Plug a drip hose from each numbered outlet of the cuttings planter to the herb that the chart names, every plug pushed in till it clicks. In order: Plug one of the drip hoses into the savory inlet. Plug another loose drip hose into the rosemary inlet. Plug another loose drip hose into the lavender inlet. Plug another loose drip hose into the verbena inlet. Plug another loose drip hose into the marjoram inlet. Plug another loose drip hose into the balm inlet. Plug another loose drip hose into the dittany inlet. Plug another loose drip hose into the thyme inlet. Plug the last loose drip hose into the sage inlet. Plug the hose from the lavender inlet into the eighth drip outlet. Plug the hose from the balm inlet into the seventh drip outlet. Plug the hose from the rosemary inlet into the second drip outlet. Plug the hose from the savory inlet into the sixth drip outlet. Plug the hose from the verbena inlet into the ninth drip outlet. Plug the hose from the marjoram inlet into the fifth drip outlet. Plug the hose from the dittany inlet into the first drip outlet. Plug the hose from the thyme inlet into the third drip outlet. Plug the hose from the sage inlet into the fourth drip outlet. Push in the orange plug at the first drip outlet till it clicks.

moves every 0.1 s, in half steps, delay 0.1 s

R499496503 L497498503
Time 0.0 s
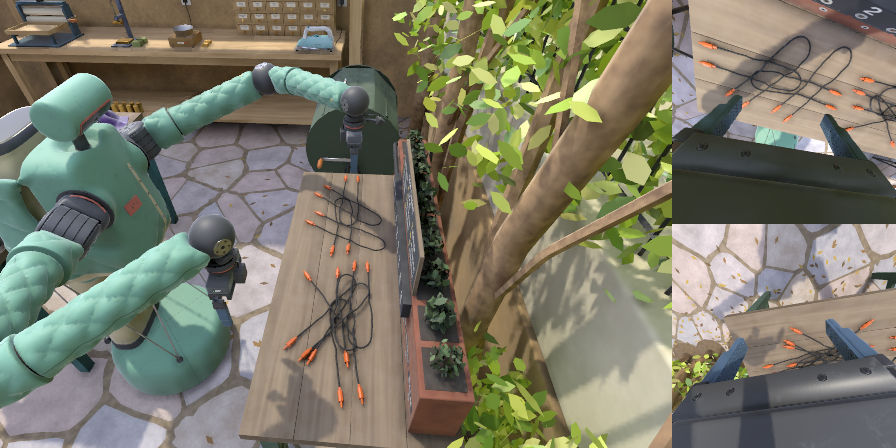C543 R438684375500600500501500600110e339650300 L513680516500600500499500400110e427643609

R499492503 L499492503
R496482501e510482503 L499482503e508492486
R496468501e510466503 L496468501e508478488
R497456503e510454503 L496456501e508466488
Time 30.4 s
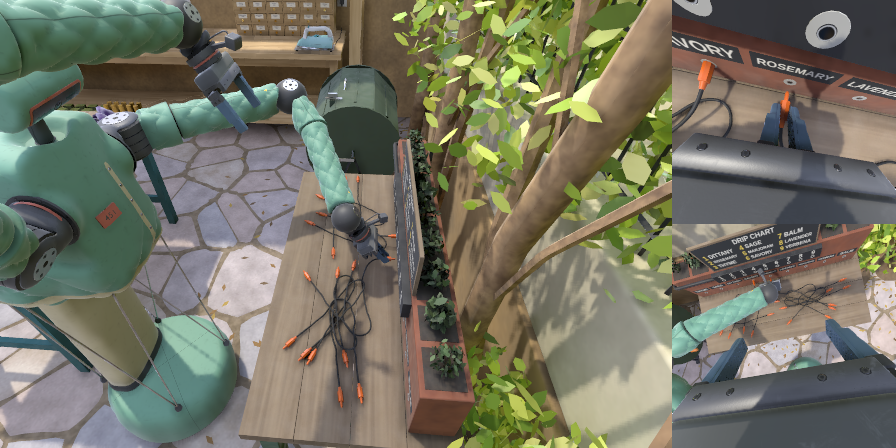C543 R451598438550586496493500400110e377533324 L539730450562579496492500400012e455638558

hold
L499498496
L499496496
hold
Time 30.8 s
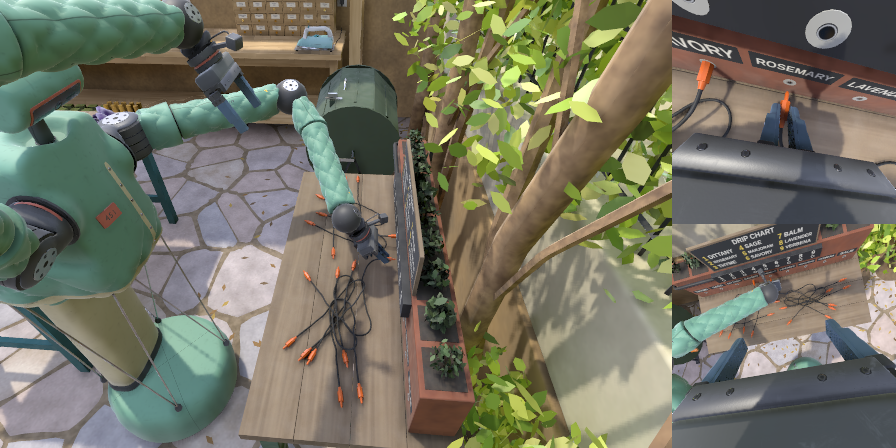C543 R452598438550587496493500400110e377533324 L540730449561579496493500400012e456638558

hold
hold
L510498498
L520500497499500498500
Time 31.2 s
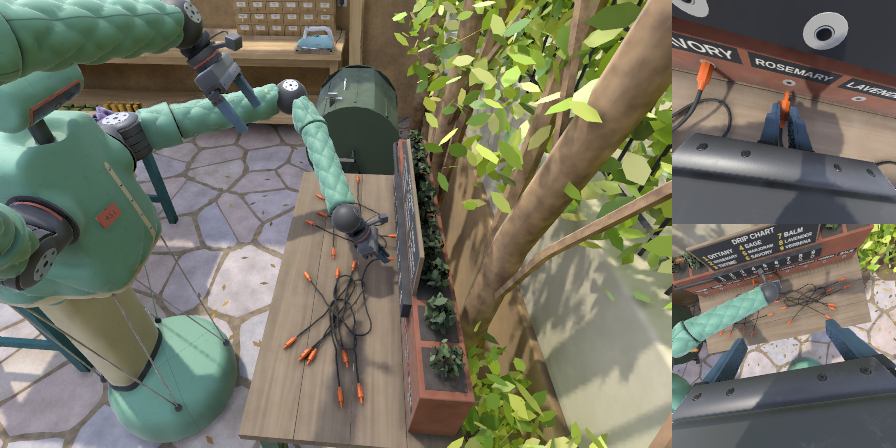C543 R451598438550586496493500400110e377533324 L541730449562579496493500400012e456638557

L522500496
L518498497500500500500
L516496496e509504479
L516496496501500502500e509502479
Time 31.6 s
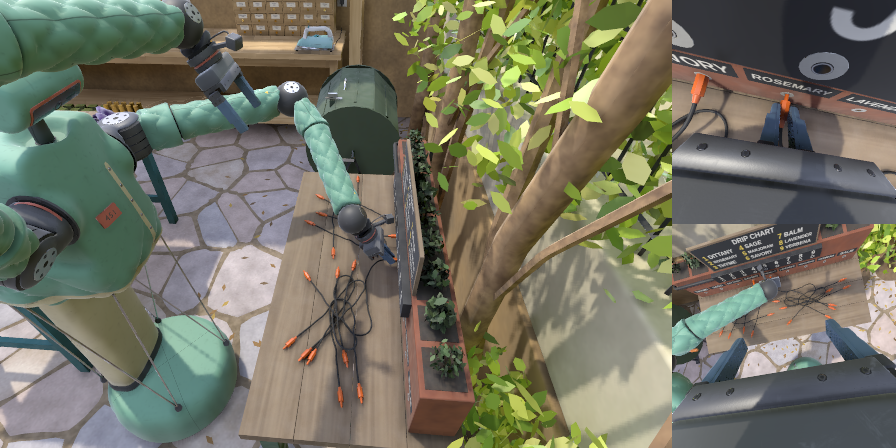C543 R451598438550586496493500400110e377533324 L545730449561579496493500400012e457639556

Re516508503 L520496497e509504479
L520496497
L518496497
L512498498499500496500
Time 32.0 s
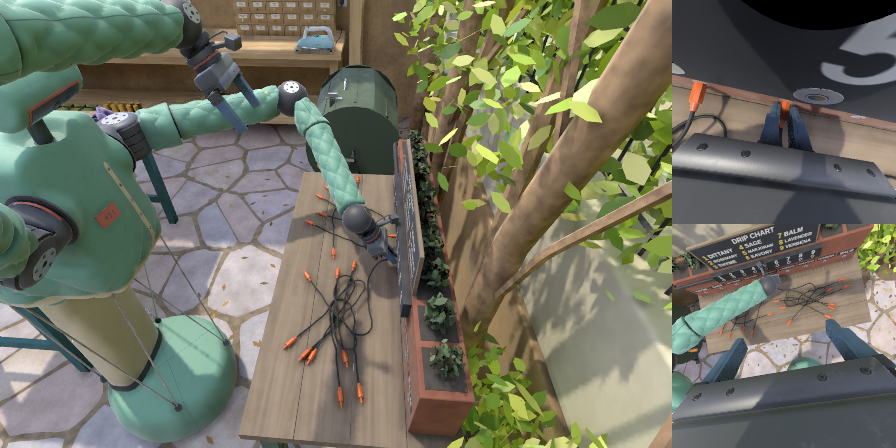C543 R451598439550586496493500400110e378533324 L547730449560580496493500400012e457638554

L510498498498500490500
L512498498497500486500
hold
hold
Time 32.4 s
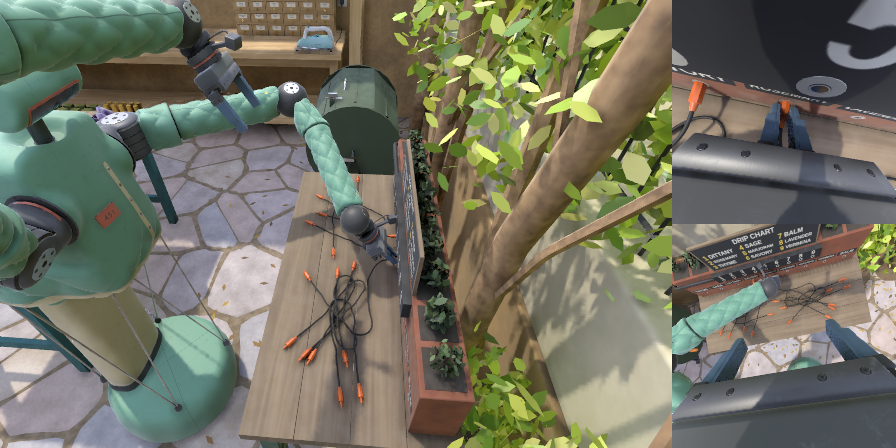C543 R451598439550586496493500400110e378533324 L547730449563577495493500400012e457640555

hold
L506498498
L499498498500500496514
hold
L499496498
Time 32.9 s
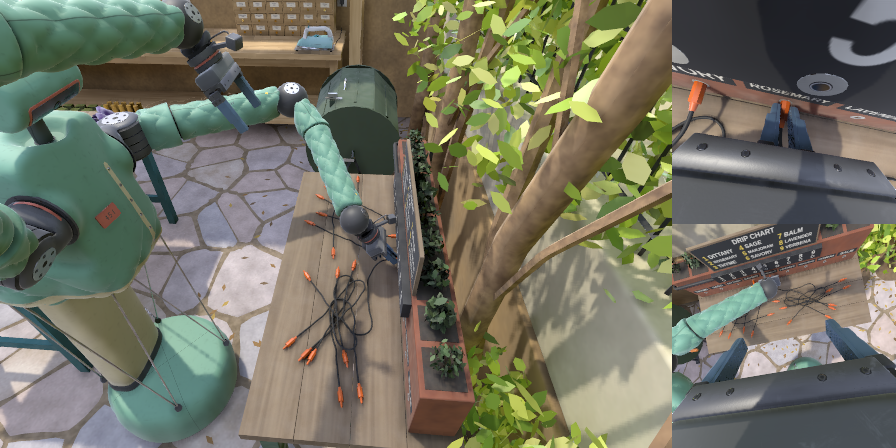C543 R452598438550587496493500400110e378533324 L547730449564577496493500400014e457640555

hold
L494492500
L483480500
L467468502500498500500e498488505
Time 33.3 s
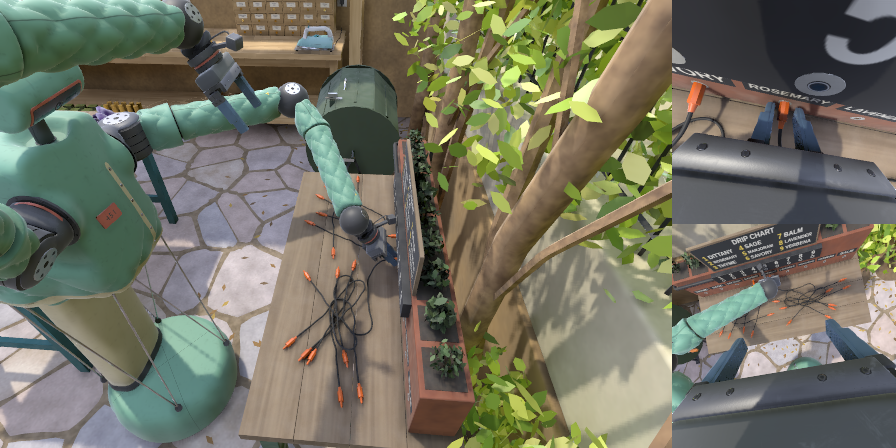C543 R452598438550587496493500400110e378533324 L547730449565576495493500400026e457640555

Re514506503 L438468500500486500500e498484501
L418476496500470500500e505492485
L416490491500452500500e516510464
L428494484501438502500e529516434
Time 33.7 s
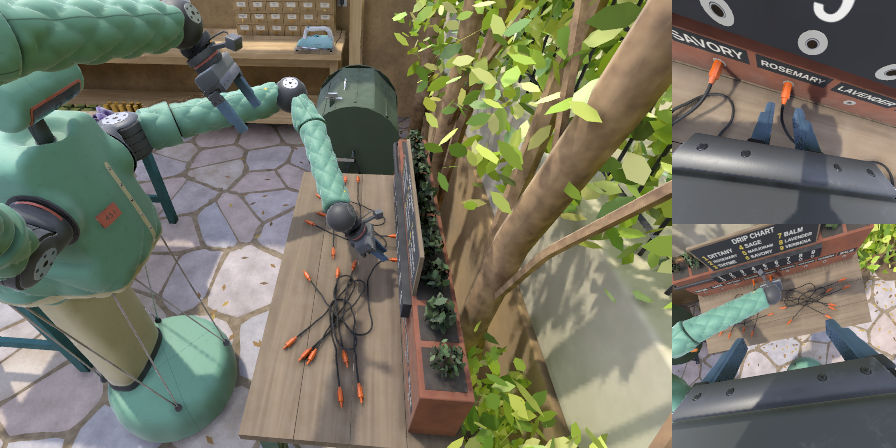C543 R451598439550587496493500400110e377534324 L533724449565576505508499400026e457637555

L435502479501430502500e534524419
L440508482501428502500e531534418
L440502482501428502500e529534417
L440506482501428502500e525544423
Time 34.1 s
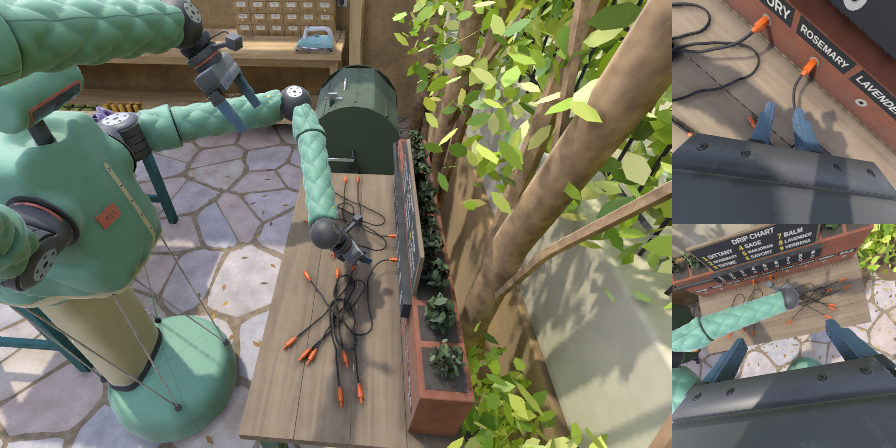C543 R452598438550587496493500400110e378533324 L520725445553577535555499417026e463641540

L441506484501428502500e521540424
Re516504503 L441506484501430502500e518506423
L442506483500430500500e516472417
L444504482500432500500e513456420
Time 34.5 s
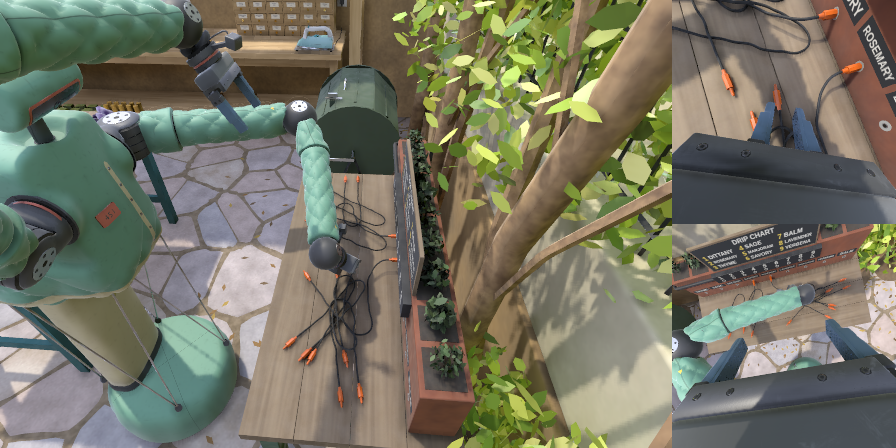C543 R452598438550587496493500400110e377533324 L508727442528578557589500455026e466641525

L455502487500444500500e507460440
L465498492500456500500e505474456
L480500497500476500500e503492473
hold
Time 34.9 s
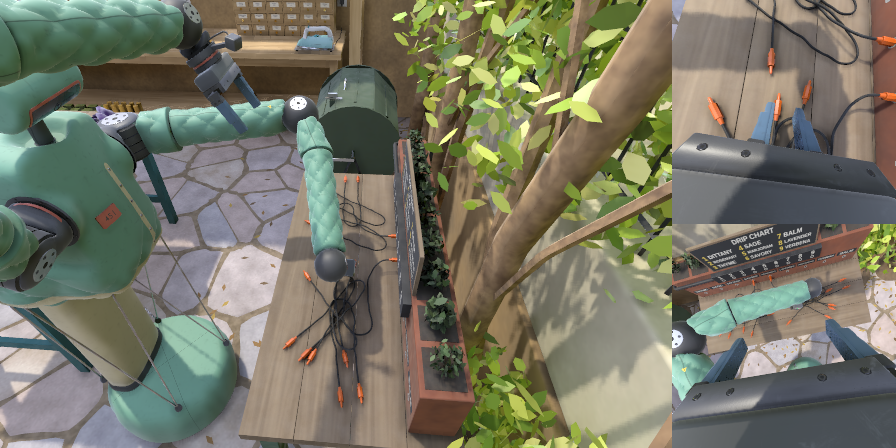C543 R451598438550586496493500400110e377533324 L499728439506577563600500491026e467634516

hold
hold
hold
hold
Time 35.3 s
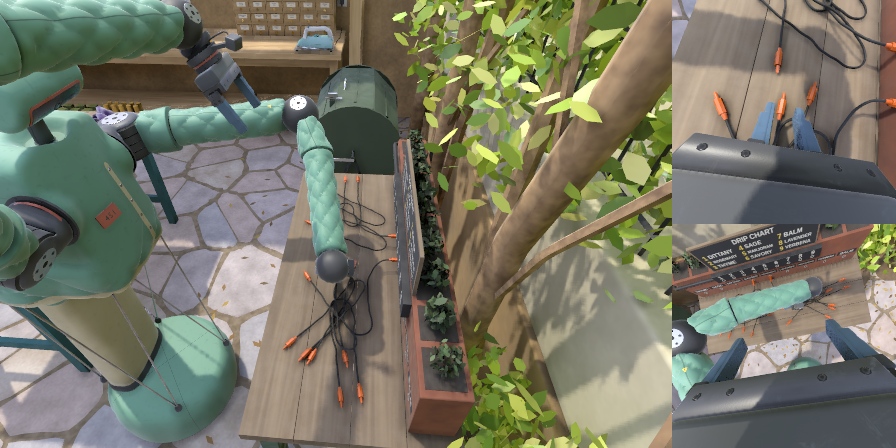C543 R451598438550587496493500400110e377533324 L499728439505577563600500492026e467634516

hold
L497496503498500501500
hold
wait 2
L498498501
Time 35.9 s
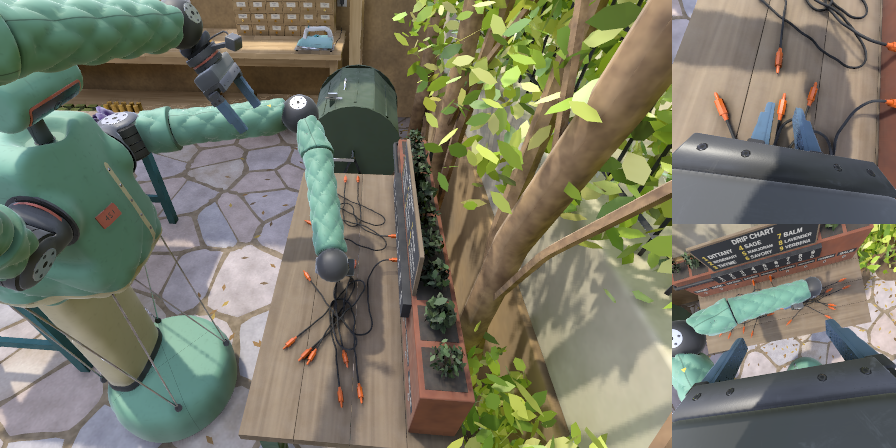C543 R451598438550587496493500400110e377533324 L499728439505578563600500492026e467634517

L497504503498500501500
L499516509492498501500
L499528515485496501500
L498538518483496500500
